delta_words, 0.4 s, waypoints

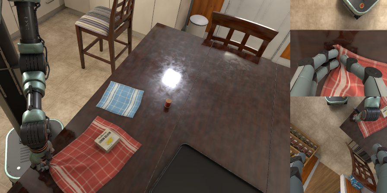R -428 363 235, 0 100 0, 94 0 34, 126, tips 0 -75 146, 12 74 147, -12 74 147. L -306 881 382, -7 100 0, 47 3 88, 2, tips 0 11 145, 12 -9 146, -12 -7 147. Camera 1812, 8 75 66, 99 -11 0

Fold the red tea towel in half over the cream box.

R near 1 tipaway 0 L left 1 down 2 tipaway 0 close 2t500497500i500508500m500507500
